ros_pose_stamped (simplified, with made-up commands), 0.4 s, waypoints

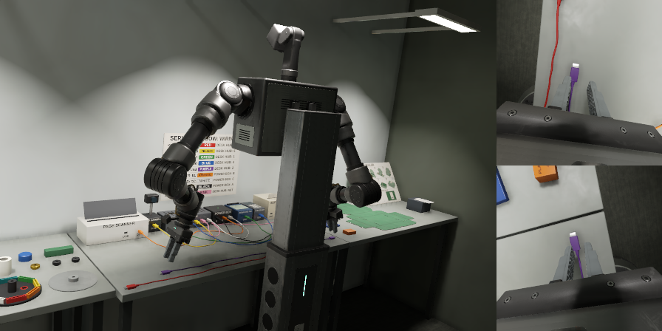R 160 -481 815, 2 -35 -94, -100 -5 0, 19. L 123 404 820, -1 34 -94, 100 2 0, 29. Base. Camera -1192 1019 1436, 81 -57 -17, -56 -82 10
right_pose: {position: {x: 0.1602, y: -0.4808, z: 0.8152}, orientation: {x: 0.713, y: -0.679, z: 0.128, w: 0.121}}
right_gripper: {position: 0.0189}
left_pose: {position: {x: 0.1227, y: 0.4039, z: 0.8197}, orientation: {x: -0.690, y: -0.702, z: -0.123, w: 0.124}}
left_gripper: {position: 0.0289}
base: {forward: 0.0000, left: 0.0000, turn_left: 0.000}

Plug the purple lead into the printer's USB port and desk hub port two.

right_pose: {position: {x: 0.1606, y: -0.4806, z: 0.8149}, orientation: {x: 0.715, y: -0.676, z: 0.128, w: 0.121}}
left_pose: {position: {x: 0.1133, y: 0.4150, z: 0.8137}, orientation: {x: -0.679, y: -0.714, z: -0.120, w: 0.126}}
base: {forward: -0.0003, left: 0.0000, turn_left: 0.000}
